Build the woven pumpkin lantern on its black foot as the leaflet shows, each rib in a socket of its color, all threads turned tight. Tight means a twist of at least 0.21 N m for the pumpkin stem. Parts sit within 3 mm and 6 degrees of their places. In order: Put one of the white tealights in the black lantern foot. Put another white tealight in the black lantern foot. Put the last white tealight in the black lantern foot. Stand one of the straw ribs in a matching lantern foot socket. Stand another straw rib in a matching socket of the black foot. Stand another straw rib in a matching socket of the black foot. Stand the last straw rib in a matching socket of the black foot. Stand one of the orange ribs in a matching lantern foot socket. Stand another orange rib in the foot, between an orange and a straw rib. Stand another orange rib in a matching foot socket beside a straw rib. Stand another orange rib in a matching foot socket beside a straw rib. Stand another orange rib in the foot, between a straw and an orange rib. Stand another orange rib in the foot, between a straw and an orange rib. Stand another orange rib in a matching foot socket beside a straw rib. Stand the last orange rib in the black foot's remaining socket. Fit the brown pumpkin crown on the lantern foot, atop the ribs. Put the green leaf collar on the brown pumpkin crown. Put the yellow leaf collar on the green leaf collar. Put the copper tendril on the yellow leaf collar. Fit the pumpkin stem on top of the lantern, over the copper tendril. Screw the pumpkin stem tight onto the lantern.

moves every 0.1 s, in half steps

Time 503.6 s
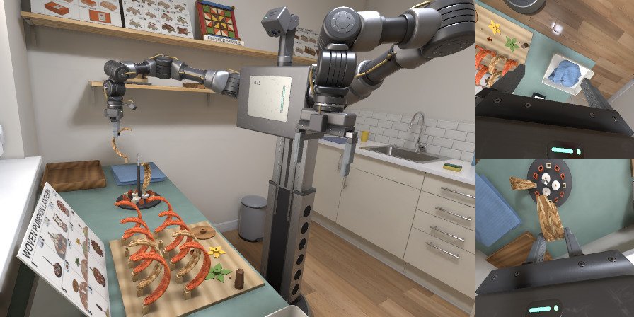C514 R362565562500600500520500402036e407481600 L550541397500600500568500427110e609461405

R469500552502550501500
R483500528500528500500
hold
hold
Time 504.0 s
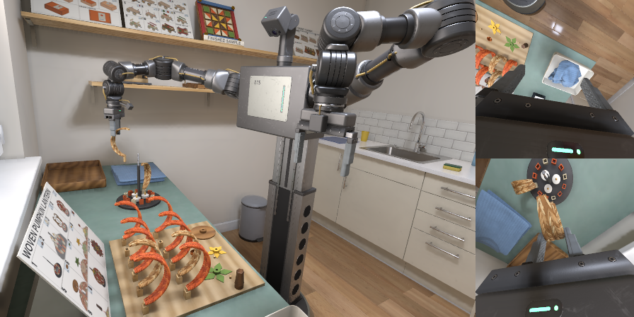C514 R358566569500600500496500400036e407483602 L550542397500600500568500427110e609460405

hold
hold
R498520499
R496544499498498499500
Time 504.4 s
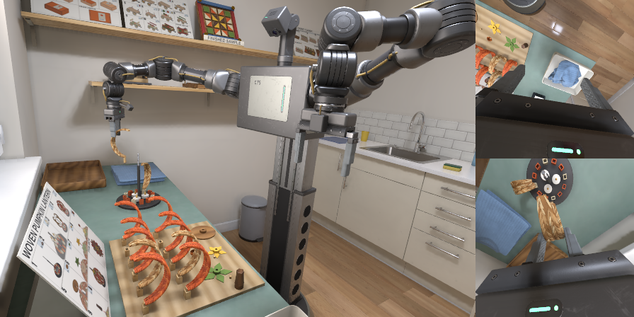C514 R358568569500600500496500400036e407483602 L550542397500600500568500427110e609460405

R496572499
R498590499
R500600500
R500600500
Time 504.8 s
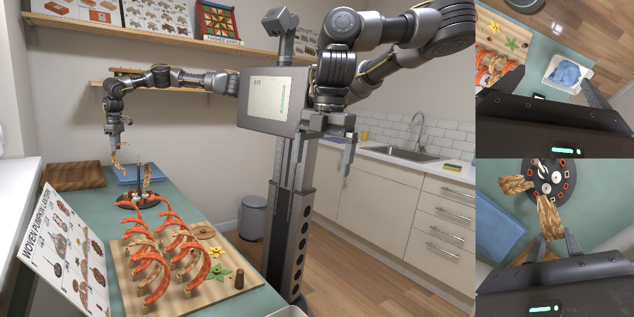C514 R357586568501600500497500400036e405493599 L550542397500600500568500427110e609460405

R500590500
R500574500
R502556501
R503542500
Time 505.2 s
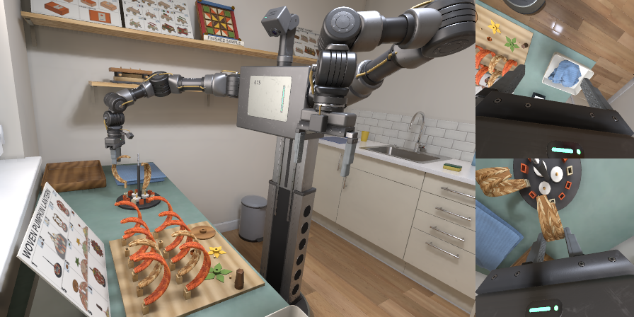C514 R358601568501600500497500400036e405502596 L550542396500600500568500427110e609460405

R500526500
R500516500
hold
hold
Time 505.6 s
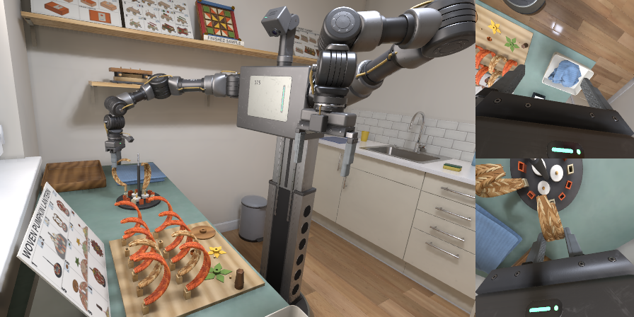C514 R358604568501600500497500400036e405505595 L550542397500600500568500427110e609460405

R500500500
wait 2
R500506500498500499500
R500512500
R500516500
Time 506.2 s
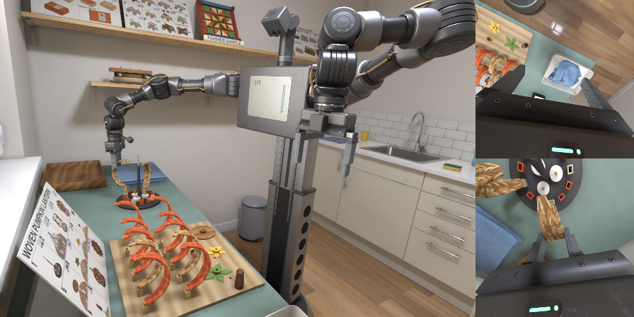C514 R357605568501600499497499400036e405506595 L550542397500600500568500427110e609460405

R500516500
R500518500
R500522500
R500528500
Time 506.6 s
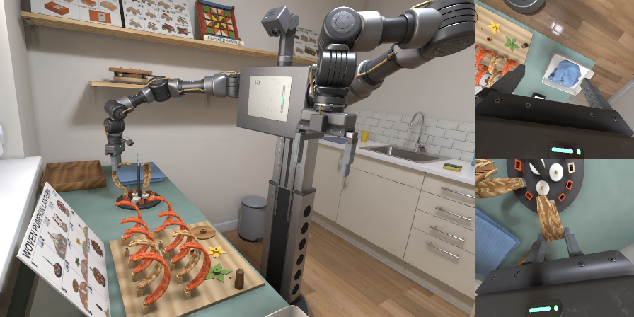C514 R357609568501600499497499400036e405509593 L550542397500600500568500427110e609460405

R500530500
R500520500
hold
hold
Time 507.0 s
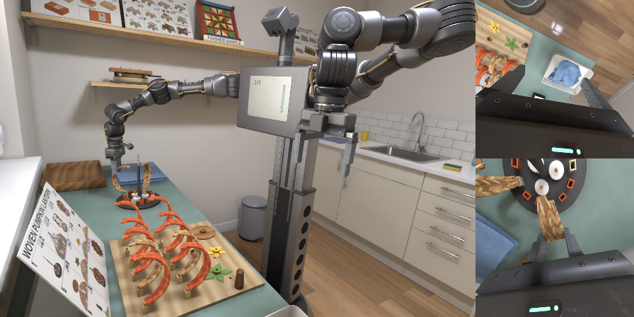C514 R357613568501600499497499400036e405511592 L550542396500600500568500427110e609460405

R502502501498500499510
R502502501498500499505
hold
hold
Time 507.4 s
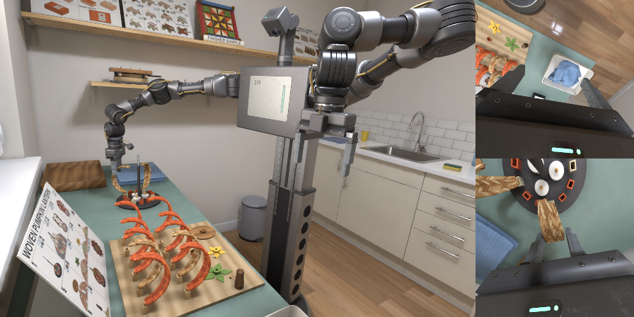C514 R357613568501600499497499400041e405512592 L550542397500600500568500427110e609460405

R500488500
R500466500
R501442498
R502422497500498500500
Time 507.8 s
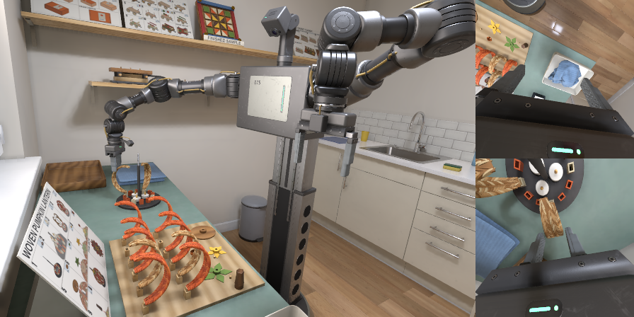C514 R357609568501600498497499400041e405508595 L550542396500600500568500427110e609460405

R519422476500478500512
R545440439500448500500e496448505
R569466409502422501500e495458486
R578486394500410503500e495472471
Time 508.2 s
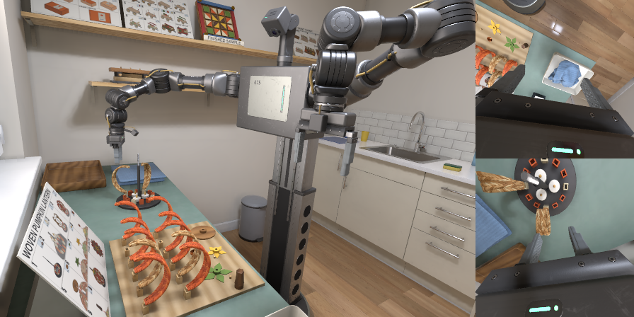C514 R365595558501600499528499404053e405498596 L550541397500600500568500427110e609461405

R580498392500408500500e494482452
R580502392500406500500
R581504393500406500500
R582502392499406502500
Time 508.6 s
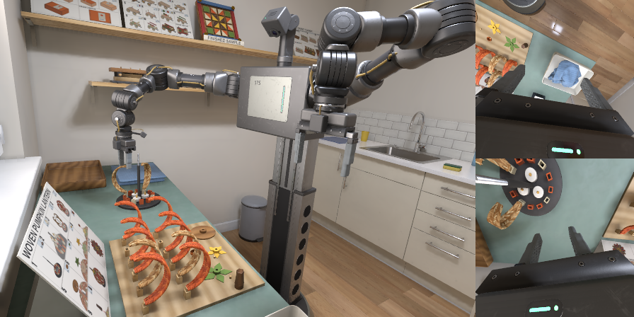C514 R382595536500600500582500443053e404495585 L550542397500600500568500427110e609461405

R580500392499408502500e504486414
R582500389500406503500e509486401
R581500390502406501500e515486397
R582502392502406501500e524490389
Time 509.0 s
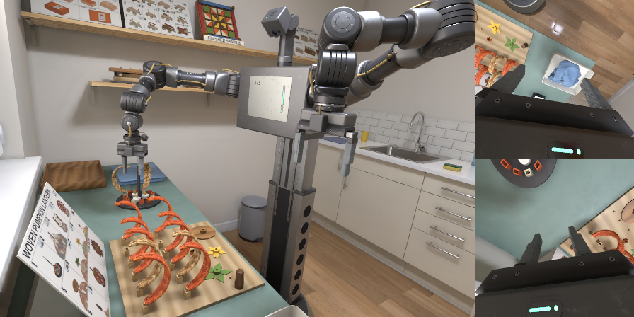C514 R399595514499600499600501505053e406492566 L550542397500600500568500427110e609461405

R582502392502406501500e530486391
R581500393502408501500e537490392
R580500392502408501500e546492389
R580500392502408501500
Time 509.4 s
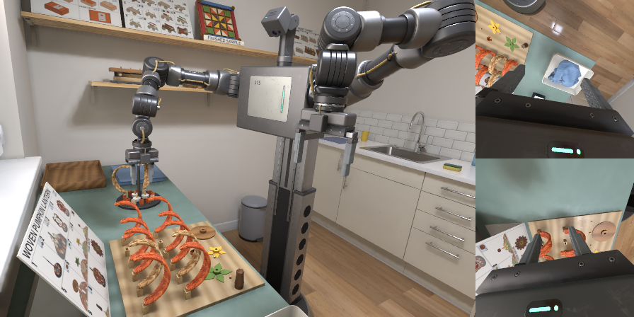C514 R416596492498600500575502566053e414490542 L550541397500600500568500427110e609460405

R581502393502406501500e557510398
R581500390502406501500e566512399
R579502396502410501500
R575502401502414501500e573512413
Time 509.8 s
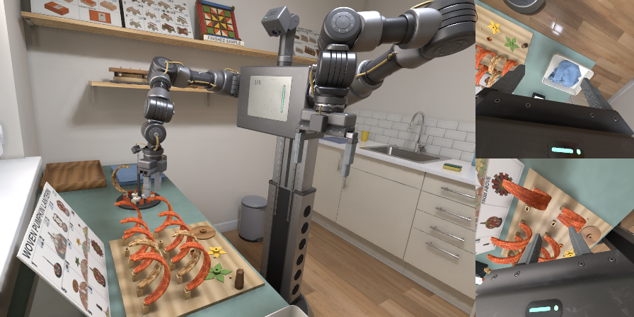C514 R431596473498600500526501596053e428492521 L550542396500600500568500427110e609460405

R563500417502428501500
R547500437500446500500
R527500463499466502500
R511500486499484502500
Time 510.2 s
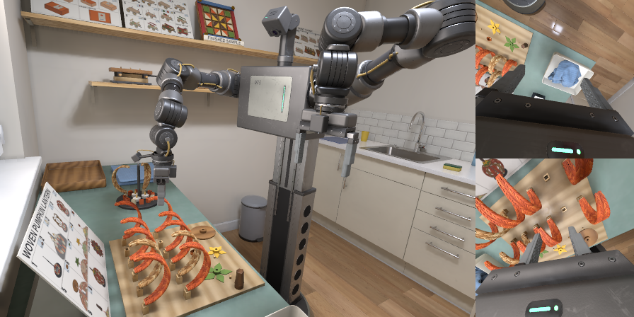C514 R443596457497600500478500598053e440494510 L551542396500600500568500427110e609460405

hold
hold
hold
B500500505
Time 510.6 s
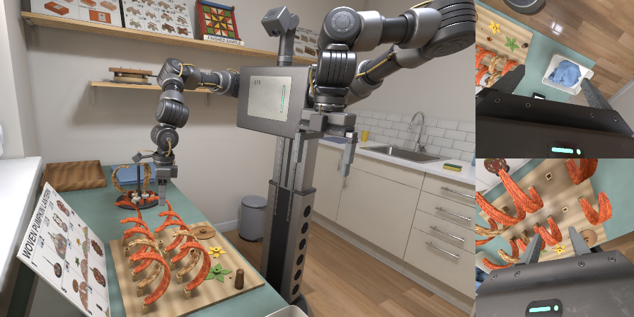C514 R443596457497600499476500597053e440493510 L550542397500600500568500427110e609460405

B500500518
R501500498 B500500536
R504498498 L506500499 B500500552
R507498498 B500500563
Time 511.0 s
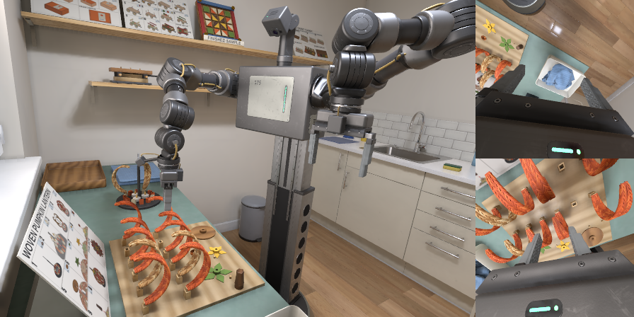C514 R451596447497600499468500595053e444493500 L563541397500600500574500433110e622460410

B500500567
B500500562
B500500552
B500500536
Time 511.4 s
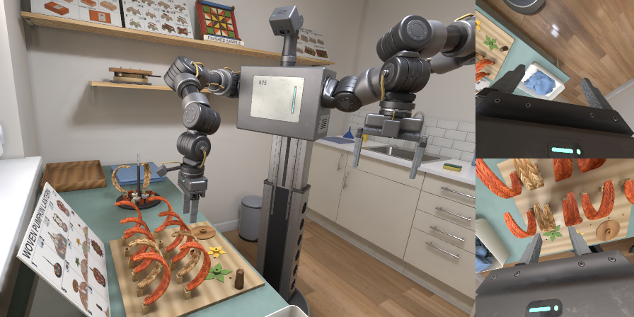C514 R470596431497600499453500588053e455493481 L589542400500600500584500446110e645461424

B500500517
R494500501 L494498501
R494500501 L493498499
hold
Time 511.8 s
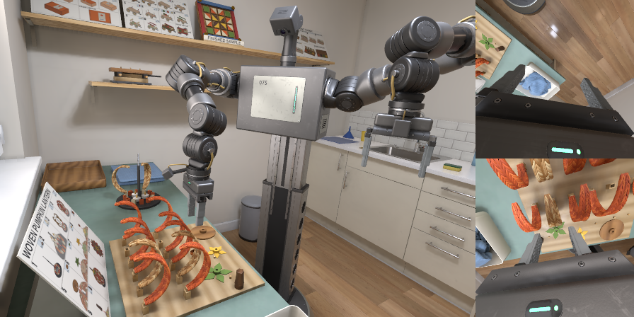C514 R475596428497600498449500586053e457493478 L595541401500600500586500450110e649460427

hold
hold
R500522500
R497548500e500550497
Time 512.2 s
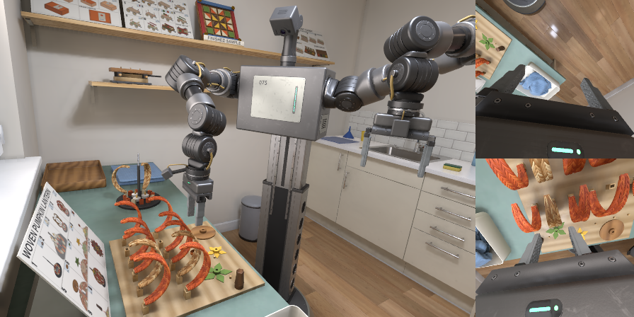C514 R475596428497600498449500586053e457494478 L594541401500600500586500450110e649460426

R496568502e503566500
R494570501e506568499
R497560500e508556503
R500544503e505544504
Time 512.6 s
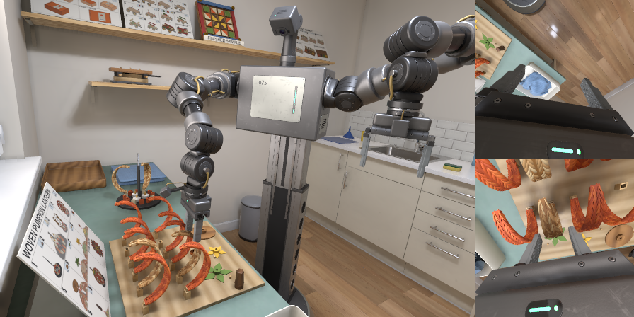C514 R474611428497600499449500586053e458508478 L594541401500600500586500449110e649460426

R502522501
hold
hold
R500500500500500500460
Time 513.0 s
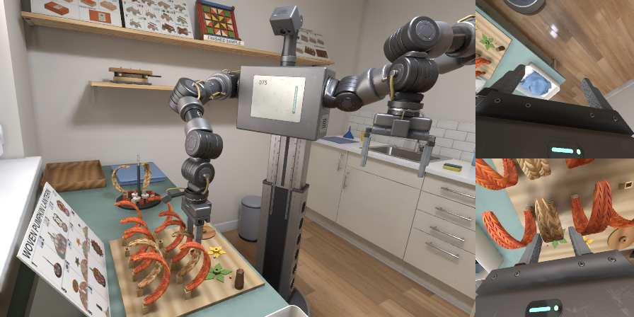C514 R474614428497600498449500586053e458511478 L594541401500600500586500449110e649460426

R500500500500500500460
R500500500500500500460
R500498500500500500463
hold
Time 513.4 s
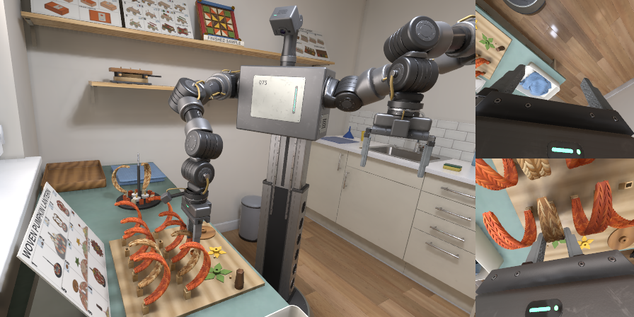C514 R474614428497600499449500586036e459511478 L594541401500600500586500450110e649460426

hold
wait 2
R500480500
R499460502
R499438502
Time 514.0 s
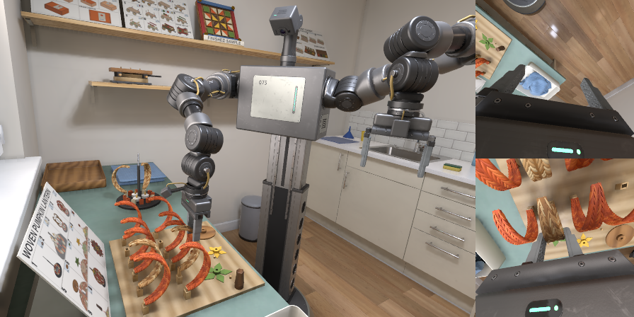C514 R474608428497600498449500586036e457508478 L594541401500600500586500450110e649460426

R500428503
R500404500
R500384500
R500370500
